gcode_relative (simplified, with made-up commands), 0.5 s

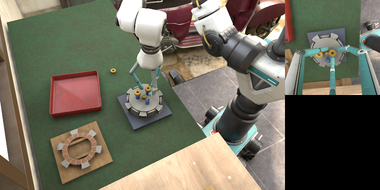R 427 -281 101, 0 0 -100, -58 81 0, 35, tips 0 -24 199, 20 12 200, -20 12 199. Camera 814 87 787, -41 -42 -81, -73 68 2

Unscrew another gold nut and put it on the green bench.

G91 G1 X0.0 Y-0.1 Z-0.3 A0.1 B0.2 C0.0 S9.1
M100 (thumb) 0.0 10.0 -1.5
M100 (index) -10.3 -6.4 -1.9
M100 (middle) 9.8 -6.0 -1.9
